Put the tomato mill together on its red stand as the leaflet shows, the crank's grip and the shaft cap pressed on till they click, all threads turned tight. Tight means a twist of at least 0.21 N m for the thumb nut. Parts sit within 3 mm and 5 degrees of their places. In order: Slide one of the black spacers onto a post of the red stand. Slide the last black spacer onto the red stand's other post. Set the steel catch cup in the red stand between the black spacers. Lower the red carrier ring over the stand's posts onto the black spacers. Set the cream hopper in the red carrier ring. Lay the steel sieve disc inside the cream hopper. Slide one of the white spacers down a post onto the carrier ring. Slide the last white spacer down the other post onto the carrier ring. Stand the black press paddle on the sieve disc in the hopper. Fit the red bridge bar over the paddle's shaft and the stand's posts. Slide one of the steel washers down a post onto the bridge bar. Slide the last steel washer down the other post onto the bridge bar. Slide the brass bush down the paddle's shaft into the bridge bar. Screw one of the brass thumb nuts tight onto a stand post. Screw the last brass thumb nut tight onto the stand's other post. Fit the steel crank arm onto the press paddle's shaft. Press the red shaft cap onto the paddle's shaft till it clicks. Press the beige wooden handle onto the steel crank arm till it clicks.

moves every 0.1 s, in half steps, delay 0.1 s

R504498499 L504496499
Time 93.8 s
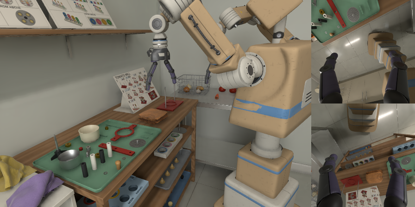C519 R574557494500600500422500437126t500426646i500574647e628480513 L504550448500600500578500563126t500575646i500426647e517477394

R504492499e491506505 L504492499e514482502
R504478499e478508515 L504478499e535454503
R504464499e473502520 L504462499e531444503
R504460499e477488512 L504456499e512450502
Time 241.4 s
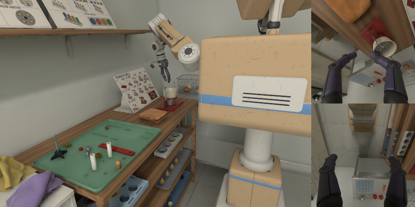C519 R625549477500600500412500547126t500426646i500574647e664471435 L516573571521597508464500593032t500525646i500476646e505488505

L460506425500504500500
L454514414500506500500
L451520406500508498500
L451522404498510498500
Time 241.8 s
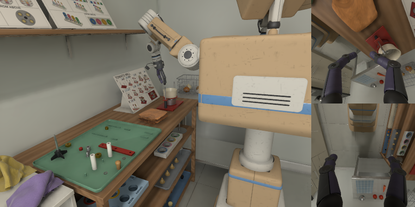C519 R625549477500600500412500547126t500426646i500574647e664471435 L507574557522597509466499594032t500525646i500476646e493485494

L448524401498510500500
L448524401498510500500
L448524401500512498500
L449522403500512498500
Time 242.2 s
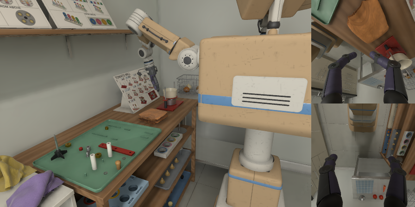C519 R625549477500600500412500547126t500426646i500574647e664471435 L496580537523597507473499596032t500525646i500476646e481486479

L449520403498512498500
L447520403498510498500
L446520401500510498500
L446518401500512498500
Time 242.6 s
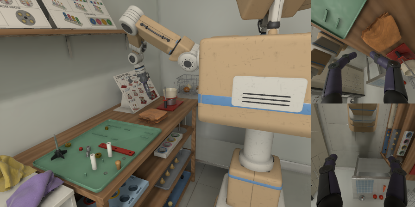C519 R625549477500600500412500547126t500426646i500574647e664471435 L485585518526596505481500598032t500525646i500476646e477484465

L449516403498512500500
L449516405498510500500
L448516401500510498500
L446514401500512498500
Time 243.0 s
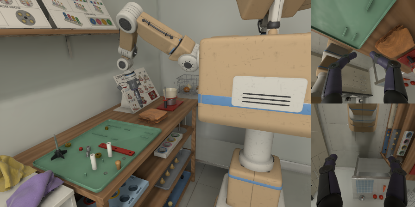C519 R625549477500600500412500547126t500426646i500574647e664471435 L474589498527596503489500599032t500525646i500476646e476482455

L446512401500512498500
L447512403500512500500
L449512403500510500500
L449510403498510498500
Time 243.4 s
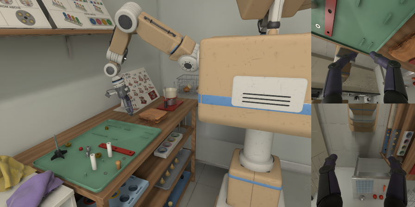C519 R625549477500600500412500547126t500426646i500574647e664471435 L462593477529596502497499600032t500525646i500476646e476483449

L449510403498510498500
L449510403500510498500
L451512406500508500500
L454514412498506500500
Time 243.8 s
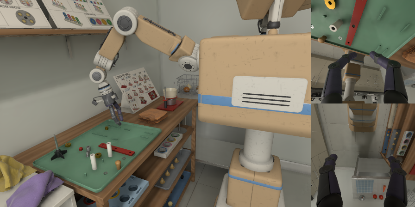C519 R625549477500600500412500547126t500426646i500574647e664471435 L451595457531595499504499600032t500525646i500476646e474487446

L460520423498506500500
L468524438
L480524461500504502500
L488522477
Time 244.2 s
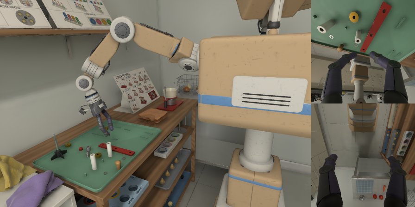C519 R625549477500600500412500547126t500426646i500574647e664471435 L442600441532595498508499600032t500525646i500476646e470494443

L496516488
L499508496
hold
L502498500
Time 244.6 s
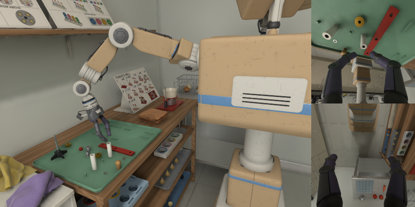C519 R625549477500600500412500547126t500426646i500574647e664471435 L440604438531595498509499600032t500525646i500476646e468498442

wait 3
R502498498
L504498499
hold
L502498500
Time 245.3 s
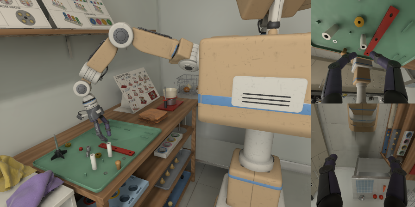C519 R625549477500600500412500547126t500426646i500574647e664471435 L441604438531595497509500600032t500525646i500476646e468498442

hold
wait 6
L502512500
L502528500498500500500
L500538500
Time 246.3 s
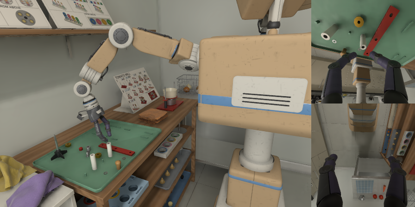C519 R625549477500600500412500547126t500426646i500574647e664471435 L441605439531595498509500600032t500525646i500476646e468499442

L500540498
L502534498e491536493
L502522498e495526491
L502510498
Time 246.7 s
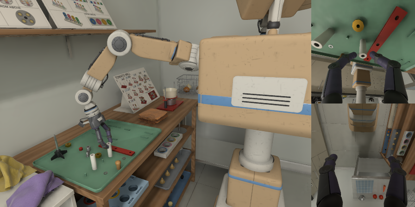C519 R625549477500600500412500547126t500426646i500574647e664471435 L441614439531595497509500600032t500525646i500476646e466506442

hold
hold
L502496500
Lt500495500i500504500
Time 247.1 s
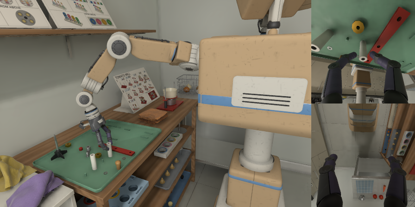C519 R625549477500600500412500547126t500426646i500574647e664471435 L441616439531595497509500600032t500525646i500476646e466508441

hold
Lt500495500i500504500
Lt500495500i500504500
Lt500495500i500504500
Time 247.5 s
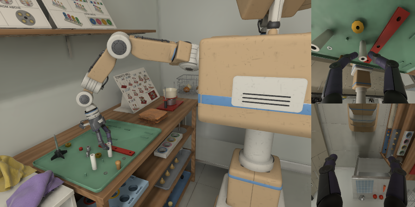C519 R625549477500600500412500547126t500426646i500574647e664471435 L441616439531595497509501600023t500520646i500480646e466507441

Lt500495500i500504500
Lt500495500i500504500
Lt500497499i500504499
Lt500492496i500513495
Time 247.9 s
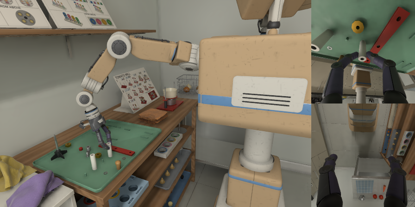C519 R625549477500600500412500547126t500426646i500574647e664471435 L441615439531595497509501600015t500515647i500482647e466507441

Lt500487494i500521491
Lt500486494i500522490
Lt500486494i500522490
hold
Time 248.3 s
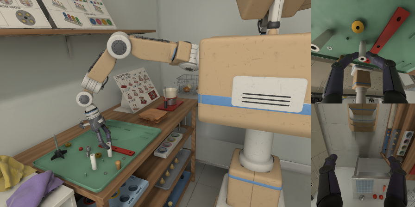C519 R625549477500600500412500547126t500426646i500574647e664471435 L441616439531595497509501600013t500514646i500484646e466507441

hold
L502494498
L502492498
L502486498
L502478500e503492493
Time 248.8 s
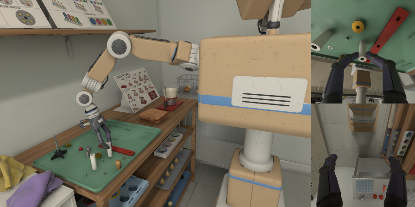C519 R625549477500600500412500547126t500426646i500574647e664471435 L441615439531595497509501600013t500514646i500484646e466507441

L502464502
L505452507
L510446527
L514444550
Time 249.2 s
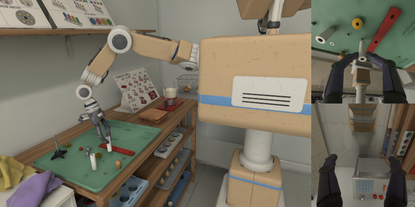C519 R625549477500600500412500547126t500426646i500574647e664471435 L441607440530595496509501600013t500514646i500484646e467502440

L519448572502494498500
L525452583502490498500
L528454591500486500500
L530458592500484500500
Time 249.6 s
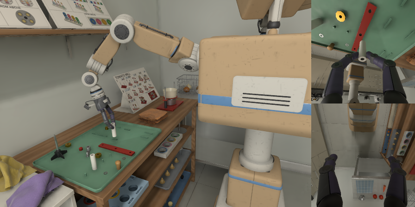C519 R625549477500600500412500547126t500426646i500574647e664471435 L445597456531595498505501600013t500514646i500484646e471493445

L533460598502482500500
L535462598502480498500
L537466594502480498500
L539468595502480498500
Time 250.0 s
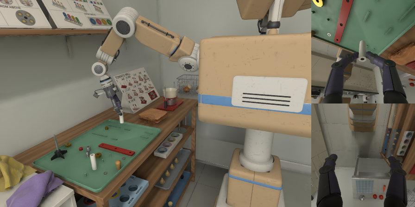C519 R625549477500600500412500547126t500426646i500574647e664471435 L452589477531595502491501600013t500514646i500484646e473487449

L539470595502480500500
L539470595502480500500
L541472595502482500500
L545474594502482500500
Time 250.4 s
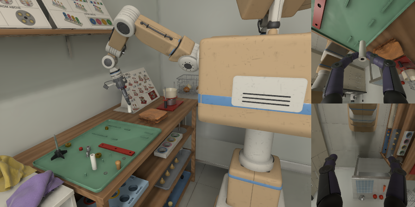C519 R625549477500600500412500547126t500426646i500574647e664471435 L460583498530595506477501597013t500514646i500484646e474486453

L547474594502480500500
L546474592502480498500
L549474594502480500500
L551474595502480500500
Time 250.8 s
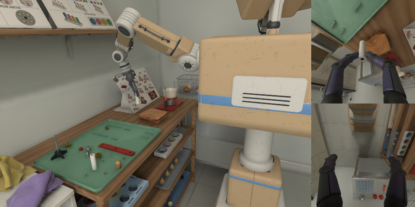C519 R625549477500600500412500547126t500426646i500574647e664471435 L470578519529595511464501593013t500514646i500484646e474487461

L553476593502480500500
L552478591502480500500
L554478589502480500500
L556478589502480500500
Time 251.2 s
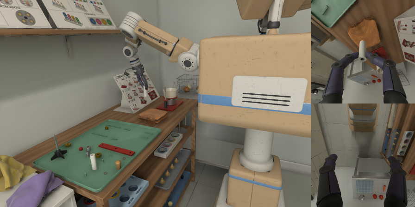C519 R625549477500600500412500547126t500426646i500574647e664471435 L481574539527595515451500587013t500514646i500484646e476489472

L558480590502482500500
L560480588502482500500
L564480589502482500500
L564482585502484500500
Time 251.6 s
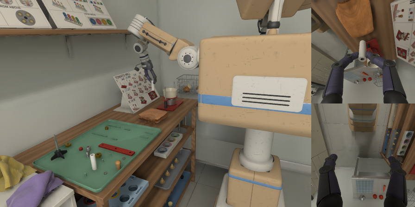C519 R625549477500600500412500547126t500426646i500574647e664471435 L493571559524595518439501579013t500514646i500484646e483491487

L563484581504486499500
L562486575504490499500
L557490566504492499500
L551494553502494500500
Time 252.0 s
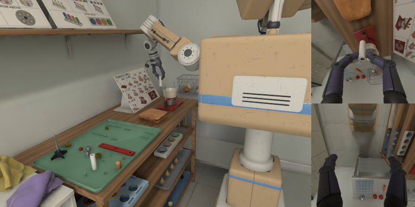C519 R625549477500600500412500547126t500426646i500574647e664471435 L506569576523595520432501573013t500514646i500484646e496491501

L540496536
L528498524502498500500
L514500512
L507500503
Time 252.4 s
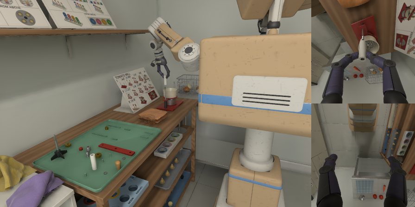C519 R625549477500600500412500547126t500426646i500574647e664471435 L514569584522595521430501571013t500514646i500484646e505493509

hold
L501496496502500500500
hold
hold
